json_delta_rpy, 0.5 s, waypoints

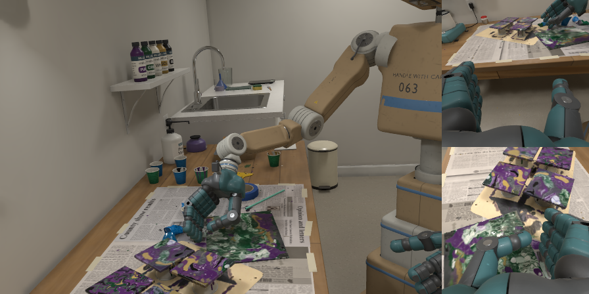R 798 -187 814, 59 44 -68, 59 -80 -1, 26, tips 0 18 159, 43 69 184, 14 69 184, -14 69 184, -43 69 184. L 626 267 846, 68 -61 -42, -70 -71 -9, 156, tips 0 97 180, 43 -93 183, 14 -93 183, -14 -93 183, -43 -93 183. Camera 1302 610 1323, -54 -79 -28, -81 58 -9

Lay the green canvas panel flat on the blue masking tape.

{"right": {"position": {"x": -12.7, "y": 12.0, "z": -0.8}, "rotation": {"roll": 0.0, "pitch": 0.4, "yaw": 2.8}, "grip": 0.16, "thumb": {"thumb_x": 0.0, "thumb_y": 0.3, "thumb_z": -0.1}, "index": {"index_x": 0.0, "index_y": 1.1, "index_z": -0.7}, "middle": {"middle_x": 0.0, "middle_y": 1.1, "middle_z": -0.7}, "ring": {"ring_x": 0.0, "ring_y": 1.1, "ring_z": -0.7}, "little": {"little_x": 0.0, "little_y": 1.1, "little_z": -0.7}}, "left": {"position": {"x": 0.0, "y": 0.0, "z": -0.2}, "rotation": {"roll": 0.1, "pitch": 0.0, "yaw": 0.0}}}
